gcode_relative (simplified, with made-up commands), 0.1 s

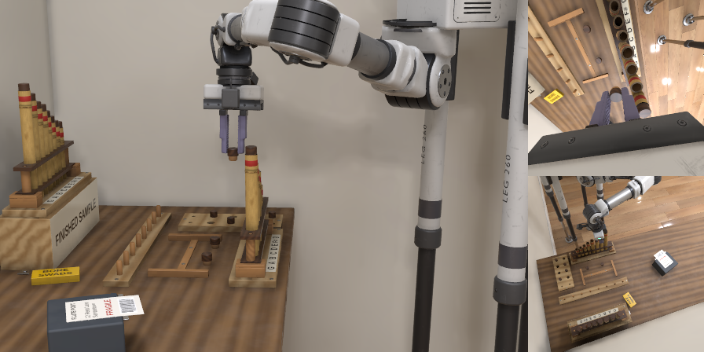R 557 -142 999, 6 12 -99, -92 40 -1, 21. Base. Camera 898 1299 1308, -26 -93 -24, -96 27 -1

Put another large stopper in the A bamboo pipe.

G91 G1 X-9.4 Y5.5 Z5.4 A0.4 B0.0 C0.7 S17.6
